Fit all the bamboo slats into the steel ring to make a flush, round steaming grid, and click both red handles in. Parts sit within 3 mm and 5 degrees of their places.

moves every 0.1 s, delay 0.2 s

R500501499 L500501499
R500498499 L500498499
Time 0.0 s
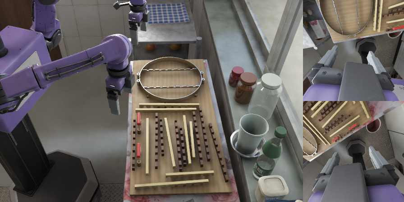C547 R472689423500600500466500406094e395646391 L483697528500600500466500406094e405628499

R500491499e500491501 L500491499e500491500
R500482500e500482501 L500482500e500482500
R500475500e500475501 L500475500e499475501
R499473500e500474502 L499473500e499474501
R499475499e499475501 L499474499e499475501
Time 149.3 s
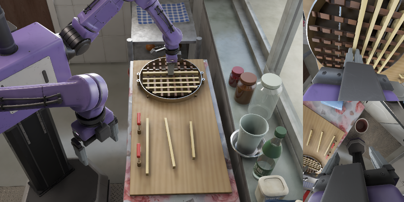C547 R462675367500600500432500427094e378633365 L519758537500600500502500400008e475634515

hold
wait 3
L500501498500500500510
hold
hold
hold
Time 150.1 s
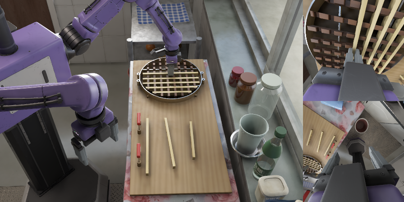C547 R462675367500600500432500427094e378633365 L519759537500600500502500400019e475635515

L500501499
hold
L500500499
L500496496500501499500
L500491492500503499500
L499489481500508500500
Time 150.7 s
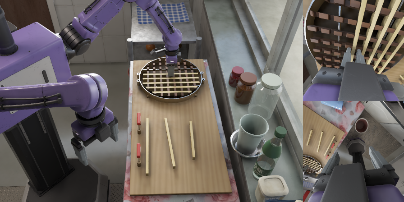C547 R462675366500600500432500427094e378633365 L519759537500600500502500400018e475635515

L498491468500513500500
L498495457500517500500
L498497451500520500500
L499498449500521500500
L498499448500521500500
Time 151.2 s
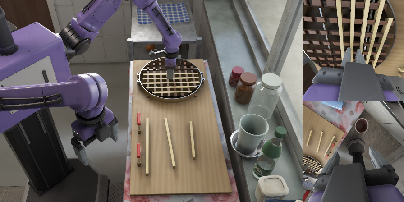C547 R462675367500600500432500427094e378633365 L518755526501600499485500401019e473630511

L498499448500521500500
L498500448500522500500
L498500448500522500500
L498501448500521501500
L498501448500521501500
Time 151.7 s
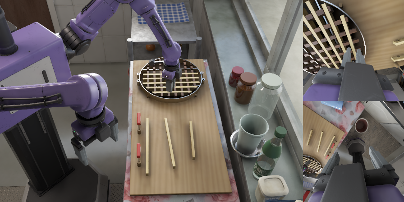C547 R462675366500600500432500427094e378633365 L517755501501600500450500413019e473628498

L498502449500521500500
L498503449500522500500
L498503450500522500500
L498504450499521500500
L499505451499521500500
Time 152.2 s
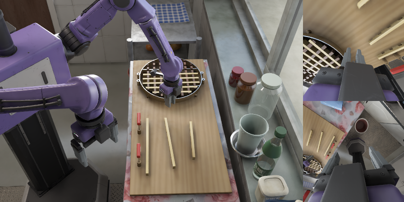C547 R461675365500600500431500427094e378633366 L516755477500600501424500435019e474629488

L498506452499521500500
L498505451500522500500
L497505449500522500500
L497506447500521500500
L497506452500519500500
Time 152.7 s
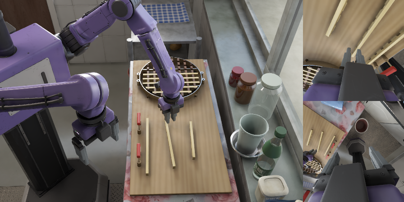C547 R462675367500600500432500427094e379633367 L515757458500600500408500461019e475631481

L498507459499517500500
L499506471499513500500
L499506480499509500500
L499504489
hold
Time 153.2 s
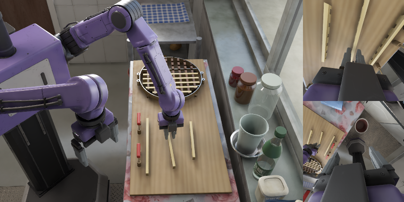C547 R462675366500600500432500427094e378633367 L514759439500600500401500488018e476637471

hold
hold
hold
hold
hold
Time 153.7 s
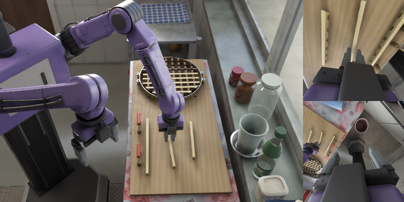C547 R462675366500600500432500427094e379633367 L514760437500600500401500489018e476638470

L500501500
L500501501
hold
hold
hold
hold
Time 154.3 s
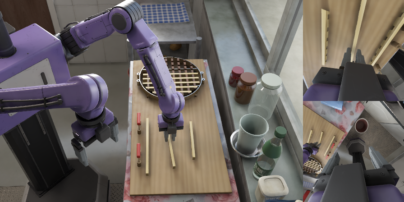C547 R462675366500600500432500427094e379633367 L514760438500600500401500489018e476638471

L499504498
L499508498
L499511498
L500511499
L500508499
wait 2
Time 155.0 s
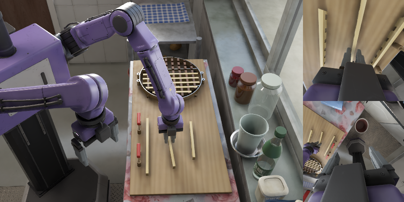C547 R462675366500600500432500427094e378633367 L514763437500600500401500489018e477640469

hold
L500500500501500500481
hold
hold
hold
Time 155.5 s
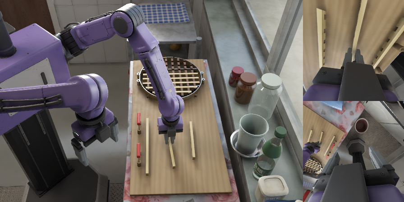C547 R462675366500600500432500427094e379633367 L514763437500600500401500489009e477640469

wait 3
L500501499
hold
hold
L500491500
L500481502500499500500
L500479513500495500500
L500485527500490500500
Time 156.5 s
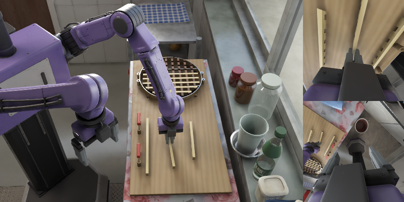C547 R462675366500600500432500427094e379633367 L514762437500600500401500489009e476638470

L501491543500485500500
L502493554500481500500
L502493560500478500500
L502493562500477500500
L501494562501477500500
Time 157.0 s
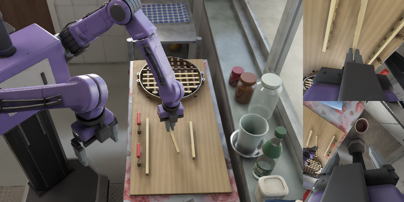C547 R462675366500600500432500427094e379633367 L515755454500600500405500469009e474631481

L501496562501477500500
L502497561501477500500
L502498561500478500500
L502498561500478500500
L502498562501478500500
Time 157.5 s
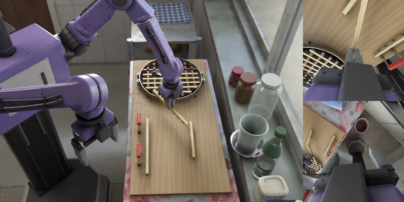C547 R462675366500600500432500427094e378633367 L516753479500600500420500440009e472627492

L502498562501477500500
L502499561501477500500
L502499561500478500500
L502500561501478500500
L502500561501478500500e500507520
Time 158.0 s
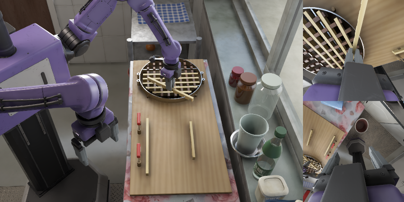C547 R462675366500600500432500427094e378633367 L517752507500600499446500416009e471627505

L502501561501477500500e503509513
L501501560500477500500e507511510
L502502559501478500500e509514510
L501502552501481500500e511515508
L501503542501484500500e510516510
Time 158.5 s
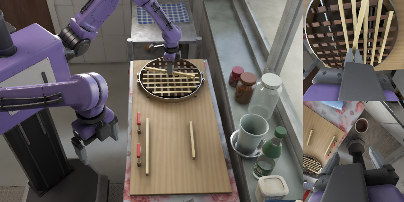C547 R462675367500600500432500427094e378633366 L518752538500600499482499402009e472631515

L501504526501489500500
L500506512501493500500
L500505504
L500504501
hold
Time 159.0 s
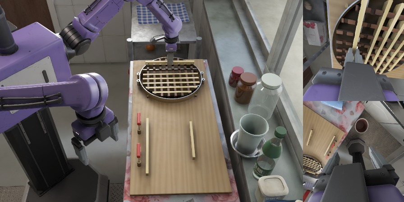C547 R462675366500600500432500427094e378633365 L519754554500600500502500400009e475635517

hold
hold
hold
hold
L500500497
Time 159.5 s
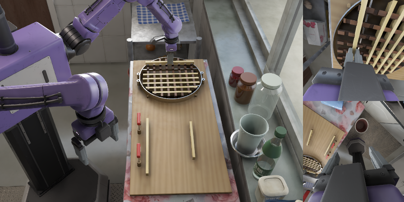C547 R462675367500600500432500427094e378633365 L519755554500600500502500400009e475636517

L500499496
hold
hold
hold
hold
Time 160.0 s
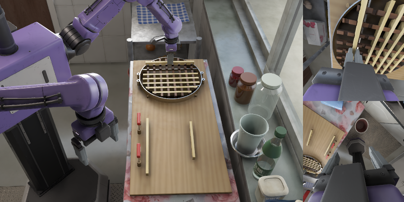C547 R462675367500600500432500427094e378633365 L519754554500600500502500400009e475635517

hold
L500504498
L501508498
L501510498
L500509499500500499500
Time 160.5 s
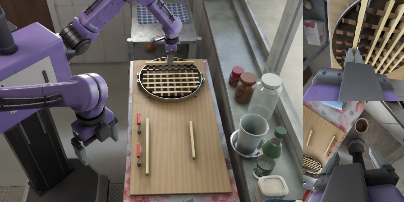C547 R462675367500600500432500427094e378633365 L519755553500600500502500400009e475636517

hold
L500503498
hold
hold
L500500498
hold
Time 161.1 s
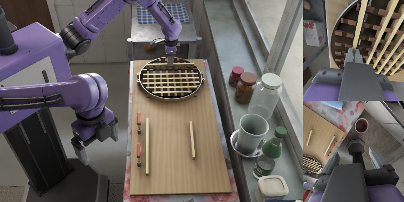C547 R462675367500600500432500427094e378633365 L519758553500600499502499400009e476637518

L500500499
hold
hold
L500502499
L500503499
L500505499
L500507499
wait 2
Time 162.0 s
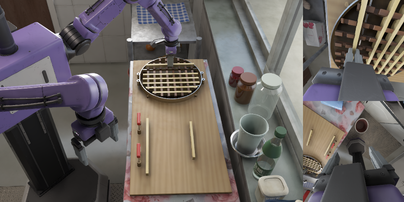C547 R462675366500600500432500427094e378633365 L519759554500600499502499400009e476638519

hold
hold
L500502498500500500510
hold
hold
hold
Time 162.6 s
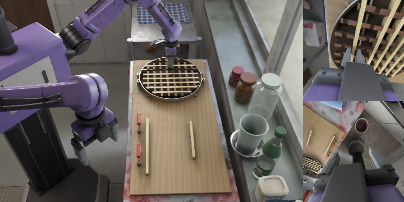C547 R461675366500600500432500427094e378633365 L519759554501600500502500400019e477638519

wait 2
L500498496500499500500
L501492493500498500500
L503489483500494500500
L505490469500489500500
L507494455500483500500
L509496446500480500500
L510498442500478500500
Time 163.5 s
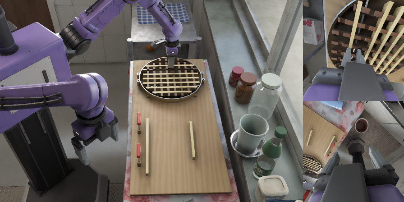C547 R462675367500600500432500427094e378633365 L520756549500600499509499400019e476636514

L510499441500478500500
L510499441499478500500
L509499441499478500500
L509500441499478500500
L510500441500478500500
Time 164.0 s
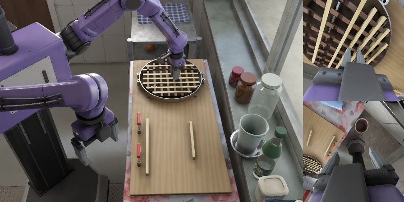C547 R462675366500600500432500427094e378633365 L524755524501600500541500409019e478633496

L510501441500478500500
L510502441500478500500
L510503441499478500500
L510503442499478500500
L510503443499478500500
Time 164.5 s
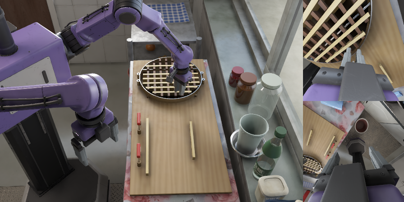C547 R462675366500600500432500427094e378633366 L529755495501600501572500431019e476636473

L510504444499478500500e493516465
L510505445499478500500
L510506444499477500500
L510506442500477500500
L509506440500478500500
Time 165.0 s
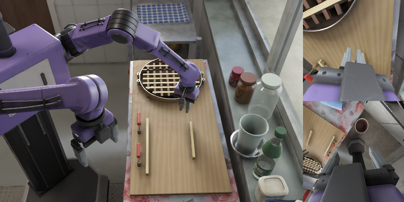C547 R462675367500600500432500427094e379633367 L533756469500600500591500459019e473644457

L508506444500479500500
L507507451499482500500
L506507463499485500500
L505506475499490500500
L503504485500494500500
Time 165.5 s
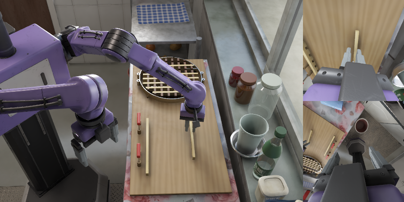C547 R462675366500600500432500427094e378633367 L537759445500600500600500491019e471653448

L501502492
L500501497500499499500
hold
L500501500
hold
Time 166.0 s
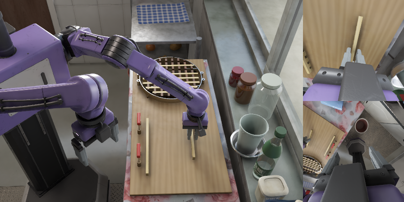C547 R462675366500600500432500427094e379633367 L538760440500600500600500498019e470655447

hold
hold
L500502501
hold
hold
hold
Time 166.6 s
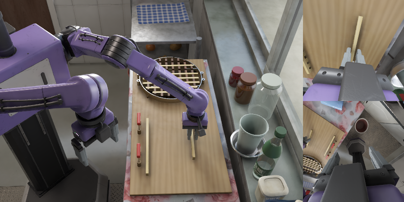C547 R462675366500600500432500427094e379633367 L538760440500600500600500498019e471655447

hold
L500504500
L500507500500499501500
L500510500
L500510499
L500508499
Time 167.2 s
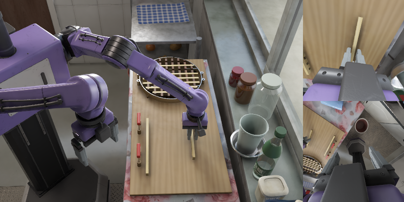C547 R462675366500600500432500427094e379633367 L538761440500600500600500499019e471657447

hold
hold
hold
L500500500500500500481
hold
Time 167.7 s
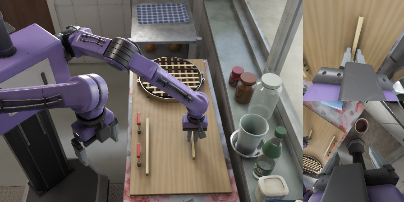C547 R462675366500600500432500427094e379633367 L538764440499600500600501499019e472658447

hold
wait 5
L499491499
L499481501500501500500
L498479512500505500500e493482502
L495485526500510500500
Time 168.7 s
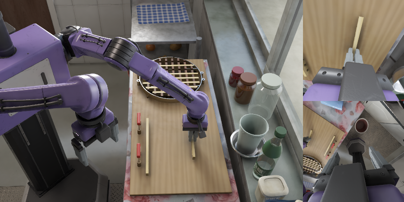C547 R462675366500600500432500427094e379633367 L538763440499600500600501499009e472657447

L493491542500515500500
L491494552501519500500
L491495558501521500500
L490495559501521500500
L490494559500521500500
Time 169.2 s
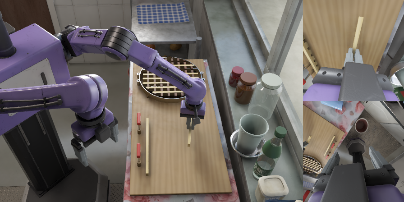C547 R462675366500600500432500427094e379633367 L536756453500600500598500482009e471648451

L489494559500521500500
L490496559501522500500
L490498559501522500500e507487532
L490499558501521500500
L490498558500521501500
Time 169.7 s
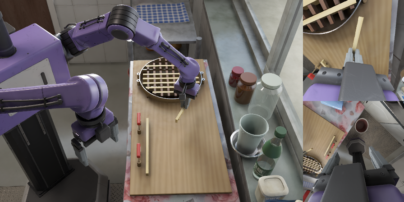C547 R462675366500600500432500427094e379633367 L531753482500600500585500448009e475637469

L490498558501521500500
L490498559501522500500
L490499559501522500500
L490499559500521500500
L490500558500521500500
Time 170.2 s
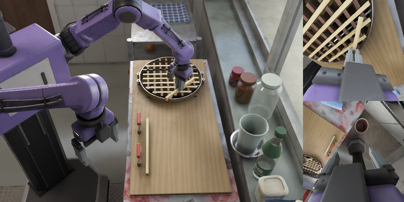C547 R462675366500600500432500427094e378633367 L528752506500600500566500425009e477634483

L490500558501521500500
L490501558501522500500
L490501558501522500500
L489502558501521500500
L490502556501521500500
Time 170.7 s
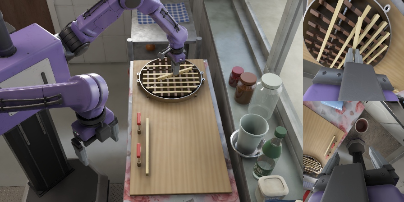C547 R462675367500600500432500427094e378633367 L524751533500600500537499407008e477633503

L491502549501519500500
L492503540501516500500e499513525
L494504524501510500500e504514515
L496506511501506500500e506514509
L499505503
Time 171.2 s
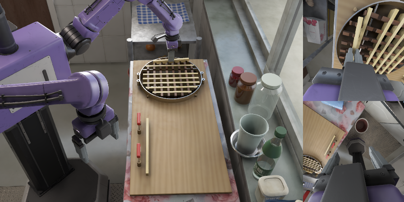C547 R462675368500600499432500427094e378633365 L519753560500600499505499400008e475637519

hold
hold
hold
hold
hold
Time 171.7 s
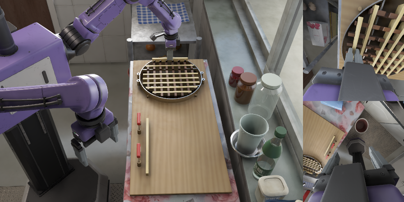C547 R462675367500600500432500427094e378633365 L519755562500600500501500400008e476638520

hold
L500499496
L500499496
hold
L499500497
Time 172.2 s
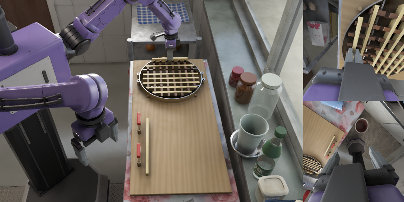C547 R462675366500600500432500427094e378633365 L519754562500600500502500400008e476638519

hold
hold
hold
L500502498
L499505498
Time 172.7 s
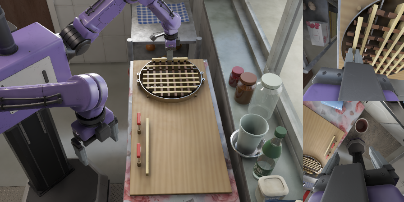C547 R462675366500600500432500427094e378633365 L519754561500600500502500400008e476638519

L499507498
L499507499
L500505498
hold
L500501498501499500500
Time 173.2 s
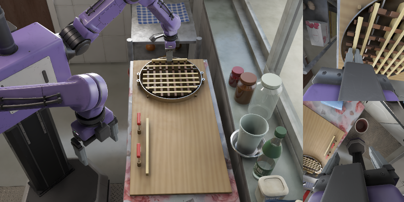C547 R462675367500600500432500427094e378633365 L518756561500600500502500400008e476639520

hold
hold
L500501499500500500500
L500503500
L500507500
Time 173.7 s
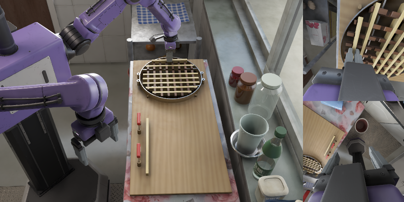C547 R462675366500600500432500427094e378633365 L518757561500600500503500400008e477639519

L500509499
L500507498
hold
hold
hold
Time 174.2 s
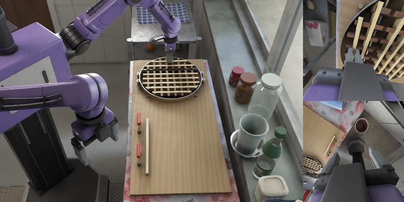C547 R462675367500600500432500427094e378633365 L518759562500600500502500400008e477641520

hold
L500501499
L500502500
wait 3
L500502499500500500510
hold
hold
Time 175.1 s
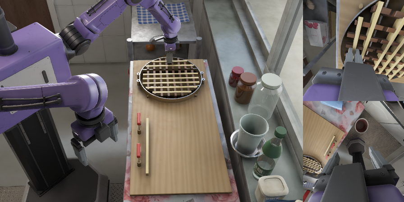C547 R461675366500600500432500427094e378633365 L518759562500600500502500400019e477641521

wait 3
L500500498
L499495495501501500500
L498490489501504500500
L495488475500509500500
L492490461500513500500
L489492448500517500500
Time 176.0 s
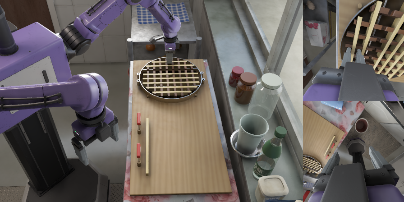C547 R462675367500600500432500427094e378633365 L518757560500600500500500400019e476638518

L488494442500520500500
L488495438500521500500
L488495438500522500500
L487496438500522501500
L487496438500521501500
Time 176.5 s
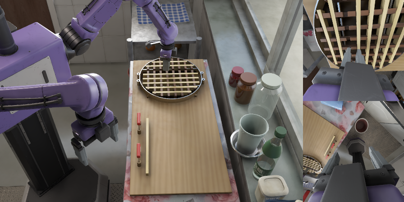C547 R462675366500600500432500427094e378633365 L514754539500600500475500403019e473630510

L488496438500521501500
L488496438499521500500
L488495438499521500500
L487495439499521500500
L488494439500521500500
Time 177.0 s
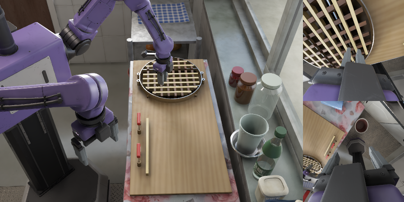C547 R462675366500600500432500427094e378633365 L507752509500600501441500419019e467622495

L488495439500522500500
L488495439499522500500
L488495440499521501500
L488495442499521501500e488497475
L489496443499521501500
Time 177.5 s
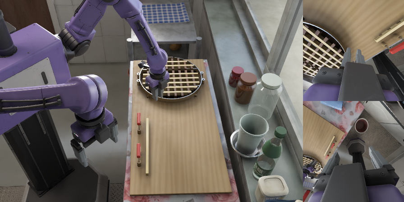C547 R461675365500600500431500427094e378633366 L502749484501600501420501441019e462620484

L489497442499521500500
L488499439499521500500
L487500438500521500500
L487502439500521500500
L489508447499518500500
